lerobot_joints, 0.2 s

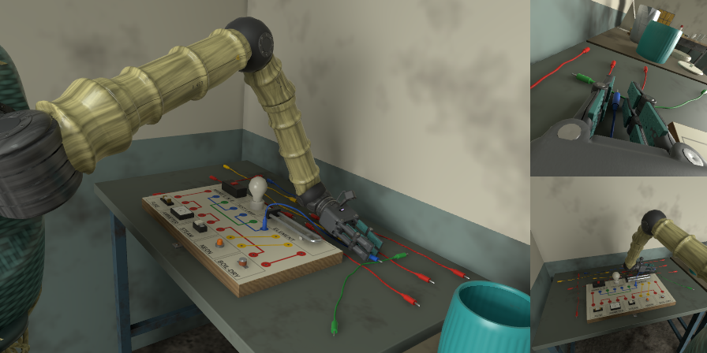R joints 112 5 -7 83 -68 -76 -30, 742 -549 29, -33 -89 -31, -94 34 1, 26. Torso joints 579. Base. Camera -308 -840 566, 82 47 -33, 51 -86 5
{"j1.pos": 111.7, "j2.pos": 5.3, "j3.pos": -7.4, "j4.pos": 83.3, "j5.pos": -67.9, "j6.pos": -75.9, "j7.pos": -30.1, "grip.pos": 23, "t1.pos": 578.8, "forward.pos": 0.0, "left.pos": 0.0, "turn_left.pos": 0.0}

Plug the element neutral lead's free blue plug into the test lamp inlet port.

{"j1.pos": 111.5, "j2.pos": 5.3, "j3.pos": -7.4, "j4.pos": 83.2, "j5.pos": -67.9, "j6.pos": -75.8, "j7.pos": -30.0, "grip.pos": 0, "t1.pos": 578.5, "forward.pos": 0.0, "left.pos": 0.0, "turn_left.pos": 0.0}
